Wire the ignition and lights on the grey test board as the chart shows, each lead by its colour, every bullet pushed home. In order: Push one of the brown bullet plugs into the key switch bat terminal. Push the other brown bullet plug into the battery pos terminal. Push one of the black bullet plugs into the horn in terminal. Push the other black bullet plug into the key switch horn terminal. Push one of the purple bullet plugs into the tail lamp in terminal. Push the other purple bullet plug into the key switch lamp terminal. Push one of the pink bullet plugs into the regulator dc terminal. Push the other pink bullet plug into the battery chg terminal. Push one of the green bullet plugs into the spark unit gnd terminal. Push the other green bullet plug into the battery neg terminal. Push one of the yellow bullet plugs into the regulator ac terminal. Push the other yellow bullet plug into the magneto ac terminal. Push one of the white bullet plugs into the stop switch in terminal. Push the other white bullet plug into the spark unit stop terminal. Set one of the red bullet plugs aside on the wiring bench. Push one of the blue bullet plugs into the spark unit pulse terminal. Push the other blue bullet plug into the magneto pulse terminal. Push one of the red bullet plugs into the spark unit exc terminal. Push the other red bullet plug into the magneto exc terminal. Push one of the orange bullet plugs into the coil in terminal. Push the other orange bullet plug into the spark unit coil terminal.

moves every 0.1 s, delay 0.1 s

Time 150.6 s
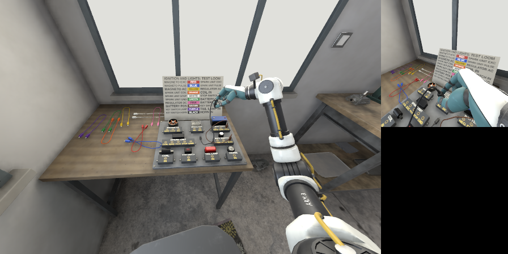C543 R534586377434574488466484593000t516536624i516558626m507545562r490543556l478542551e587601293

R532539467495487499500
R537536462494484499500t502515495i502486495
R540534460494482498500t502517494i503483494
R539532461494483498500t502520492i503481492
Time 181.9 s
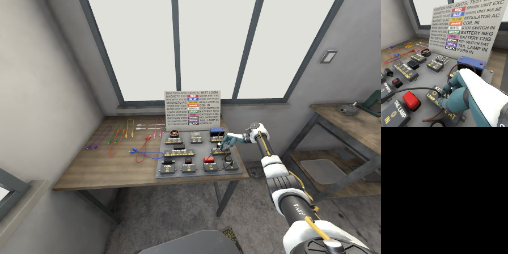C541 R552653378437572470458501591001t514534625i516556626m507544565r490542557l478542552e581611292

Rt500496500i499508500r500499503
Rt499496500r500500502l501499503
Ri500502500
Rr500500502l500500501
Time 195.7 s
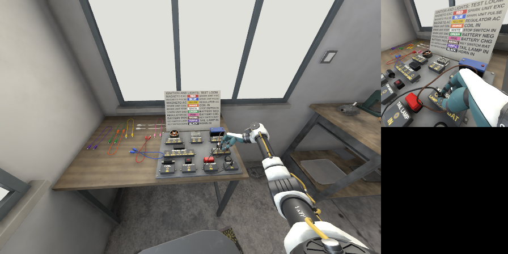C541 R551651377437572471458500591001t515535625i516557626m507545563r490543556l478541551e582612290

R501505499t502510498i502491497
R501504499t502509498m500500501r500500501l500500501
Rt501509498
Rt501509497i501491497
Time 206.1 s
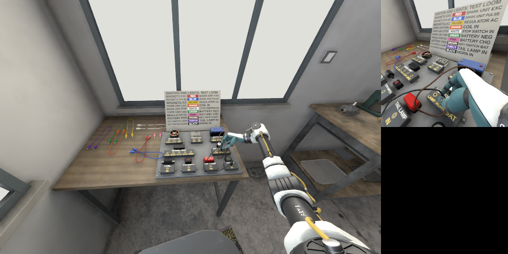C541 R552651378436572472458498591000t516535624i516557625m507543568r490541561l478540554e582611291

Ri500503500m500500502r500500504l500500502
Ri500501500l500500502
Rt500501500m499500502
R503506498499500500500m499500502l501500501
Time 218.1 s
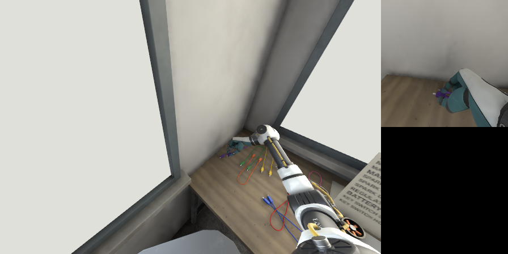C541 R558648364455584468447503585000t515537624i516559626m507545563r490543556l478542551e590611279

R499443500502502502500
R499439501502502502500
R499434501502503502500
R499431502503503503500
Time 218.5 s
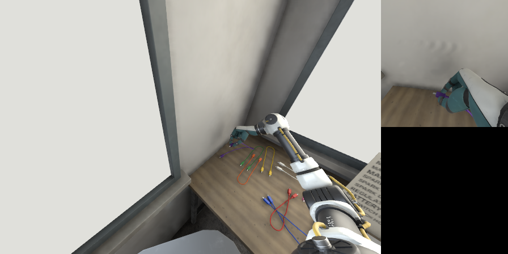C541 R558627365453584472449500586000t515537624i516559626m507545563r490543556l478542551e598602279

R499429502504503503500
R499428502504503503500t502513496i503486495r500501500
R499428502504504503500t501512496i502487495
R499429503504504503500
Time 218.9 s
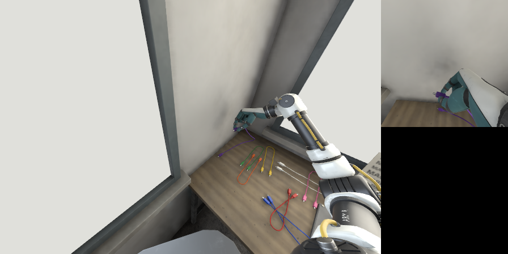C541 R557599366449583478452495588000t515537624i516559626m507545563r490543556l478542551e604590281

R499431503504504503500
R498434503504504504500
R498439502504504503500t502513496i502486495
R499445502504504503500t502516495i503484494
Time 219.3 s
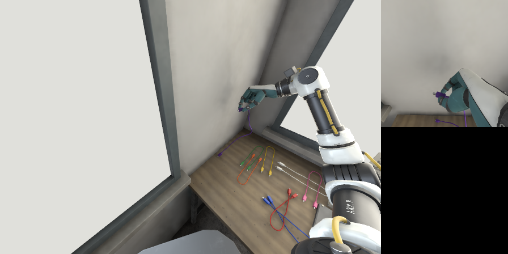C541 R557573368445582485458488590000t515537624i516558625m507545563r490543556l478542551e603582288

R499450502504503502500t502514496i502486495
R499456502504503502500t502512496i502488496
R498461501503502502500
R498466500503502502500
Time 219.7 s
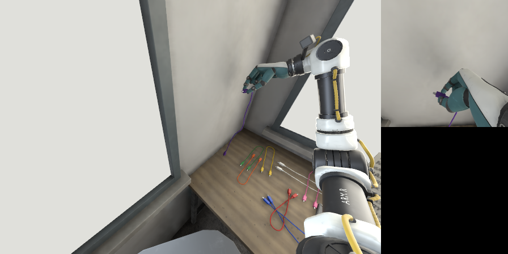C541 R557553369442581492463482591000t515537624i516558625m507545563r490543556l478542551e597578296

R498473500
R499477500502502501500
R499484500
R499488499501501500500
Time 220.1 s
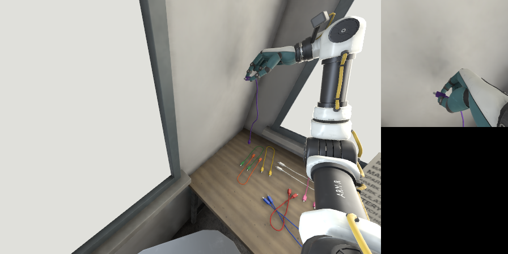C541 R557542370440580496465478591000t516537624i516559626m507545563r490543556l478542551e593574302

R499493499501500500500
hold
hold
hold
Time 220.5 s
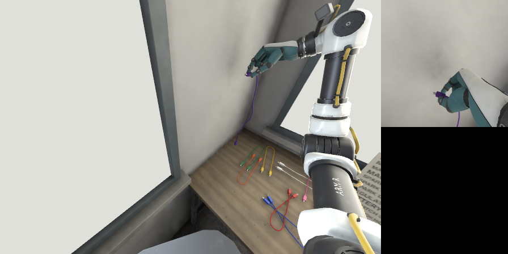C541 R557539370440580498466477591000t516537624i516559626m507545563r490543556l478542551e592573303

hold
hold
hold
hold
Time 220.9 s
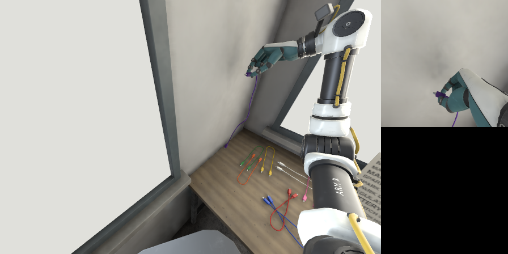C541 R557539370440580498466477591000t516537624i516559626m507545563r490543556l478542551e592573303

R499497498
hold
R498496498
R498496498
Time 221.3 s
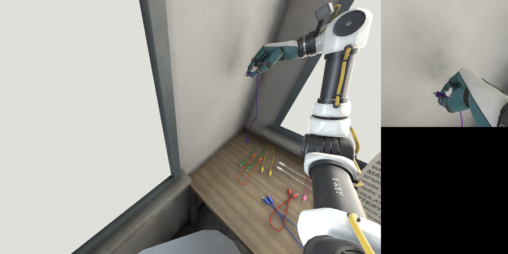C541 R557539370440580498466477591000t516537624i516559626m507545563r490543556l478542551e592572303

R499495499
R499496499
hold
R499498498
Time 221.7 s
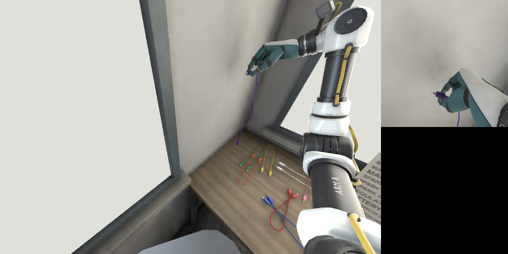C541 R557538370440580498466477591000t516537624i516559626m507545563r490543556l478542551e591572304

hold
hold
hold
hold
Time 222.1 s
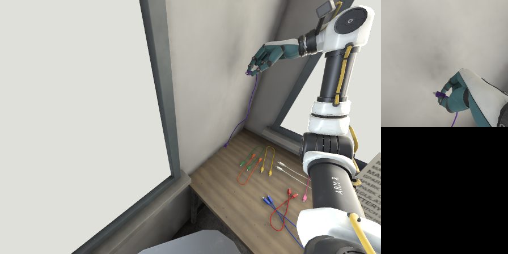C541 R557538370440580498466477591000t516537624i516559626m507545563r490543556l478542551e591572304

B497501495
B491503484
Rt500511496i502487495 B483505471
B476507459
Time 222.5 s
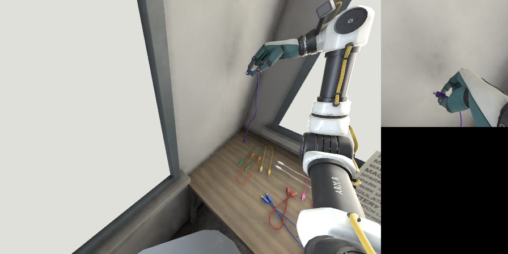C541 R557539370440580497466477591000t516537624i516559626m507545563r490543556l478542551e591572302

B469509448
B463511438
B459513431
B457514425
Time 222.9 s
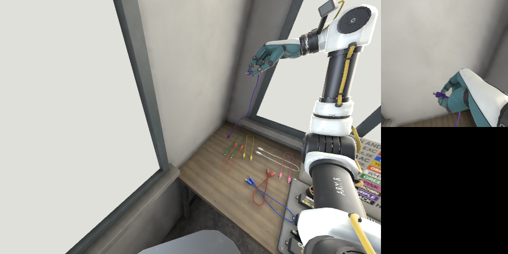C541 R557538369440580498466477591000t515536624i516558625m507545563r490543556l478542551e591572302

B454516420
Rt502513496i502488496 B453516418
B453516418
B455515420
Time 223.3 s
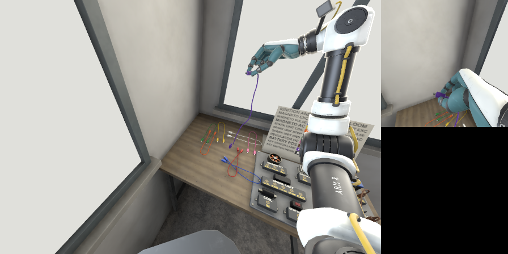C541 R557538370440580497466477591000t515536624i516558625m507545563r490543556l478542551e590572304

B457514426
Rt502515495i503485494 B460512432
Rt501512496i502488496 B466510441
B473508452
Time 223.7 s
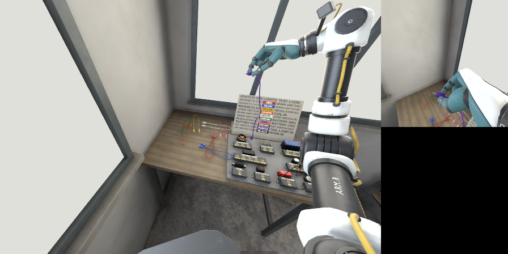C540 R558537371440580498466476591000t515536624i516558625m507545563r490543556l478542551e594572308

B479507463
Rt502515495i502485494 B485504475
Rt502512496i502487495 B493502487
hold
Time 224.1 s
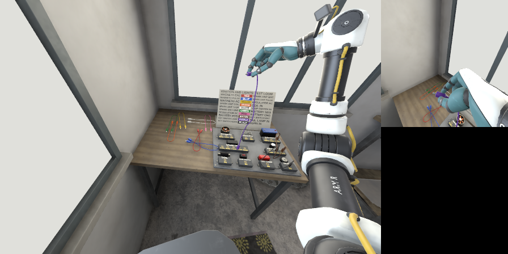C540 R559538373440580498466477591000t515536624i516558625m507545563r490543556l478542551e593572308

Ri502488496
Rt501512496
hold
hold
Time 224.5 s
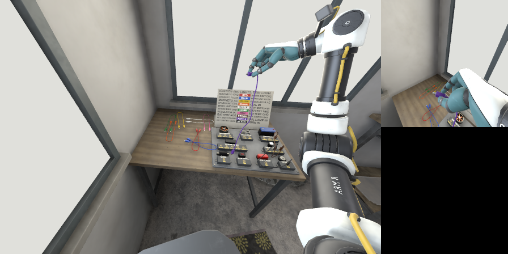C540 R559538372440580497466477591000t515536624i516558625m507545563r490543556l478542551e594572307

hold
hold
hold
hold
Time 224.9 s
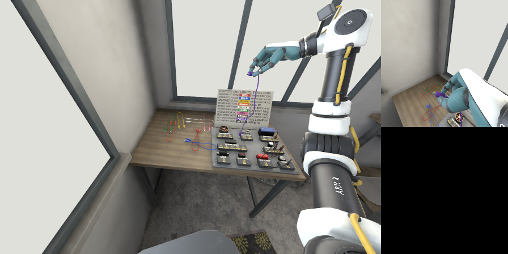C540 R560538372440580498466477591000t515536624i516558625m507545563r490543556l478542551e594572307

hold
hold
R503501504
R504502507501501499500t502516494i503483493
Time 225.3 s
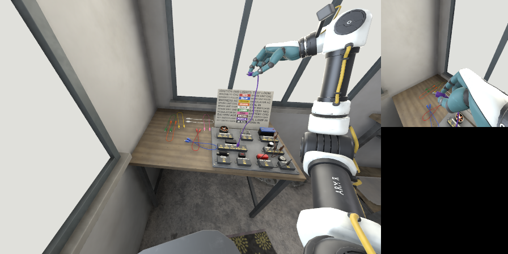C540 R560538372440580498466477591000t515536624i516558625m507545563r490543556l478542551e594572307

R505502511501503498500t502517494i503482493
R507503513501504497500
R509503515502505495500t502517494
R511503516503506493500
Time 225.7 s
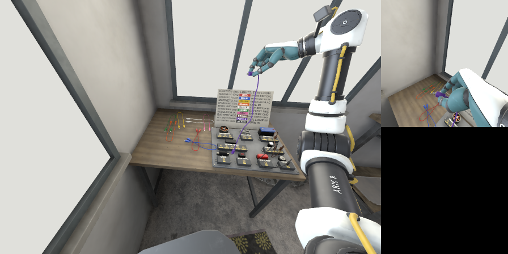C540 R561539375442581500468477592000t515537624i516558625m507545563r490543556l478542551e592572308

R512503517503508491500
R514504518503509489500
R514505519503510487500t502519493i504481492
R515506521502512486500t502518494i503482493
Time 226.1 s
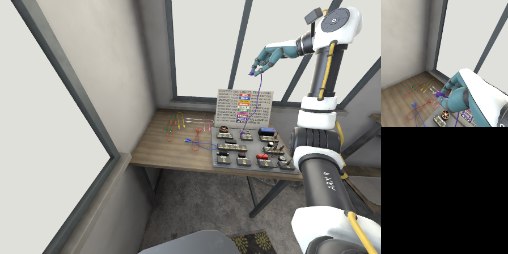C540 R566540381452587509475476594000t515537624i516558625m507545563r490543556l478542551e588571312

R517506521502513484500t502521492i503479491
R518506522502514481500t503525489i502475488
R519507522501515478500t504528487i506472486
R519508522500516475500t505532484i506469483
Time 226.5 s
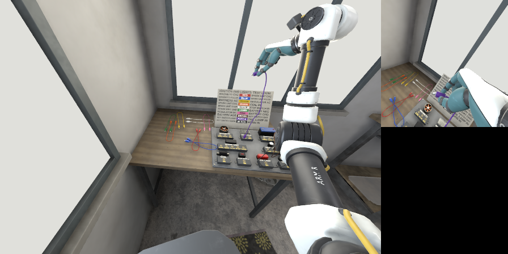C540 R573542389473595518486478596000t515537624i516558625m507545562r490543556l478542551e578570317

R519508519498516473500t505534482i506465480
R518509517497516472500t506536481i508464479
R517509515496516472500t506535481
R515509513495514473500
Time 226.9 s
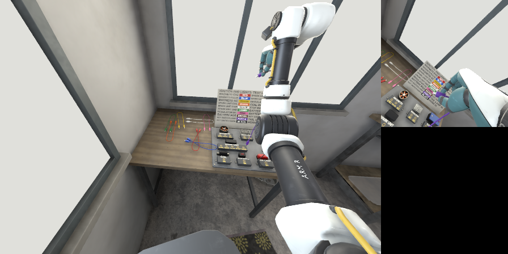C540 R582545395510598517500483598000t515538624i516558625m507545562r490543556l478542551e564567323

R514508512494513474500
R513508511493511476500
R512508510493510478500
R511508509494509481500
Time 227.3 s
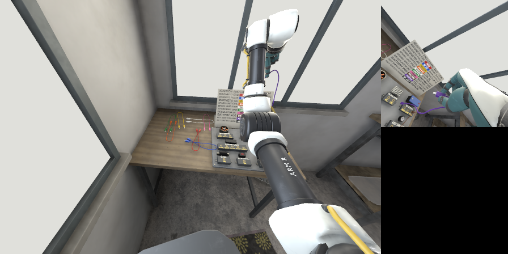C540 R589548399545589505513489599000t515538624i516558625m507545562r490543556l478542551e553566325

R509507508494507483500t505532483i507467481
R508506507495506485500t504529486i506470484
R507505506495505487500t503521491i504477489m500501499r500501499l500501499
R506505505496504490500t503516494i503482493
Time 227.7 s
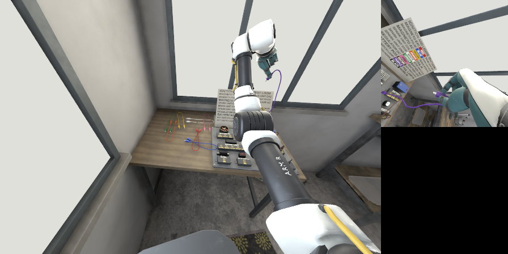C540 R593550400564576492521493598000t515538624i516558625m507545562r490543556l478542551e548566325

R505504503497503493500r500500499
R503503503498502495500r500499500l500499500
R502502502498501497500
hold
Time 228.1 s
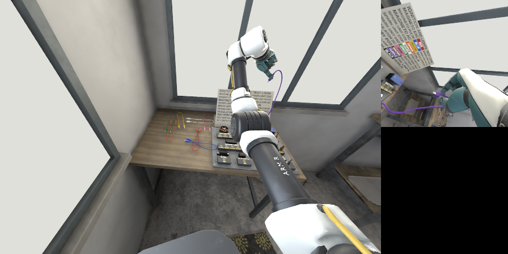C540 R595551401571568485525495597000t515537624i516558625m507546562r490543555l478542550e547566325

hold
R501501503
hold
hold
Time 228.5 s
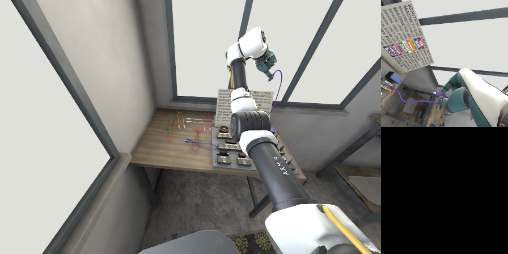C540 R595551401572568485525496597000t515537624i516558625m507546562r490543555l478542550e547566325

hold
hold
R501501502
hold
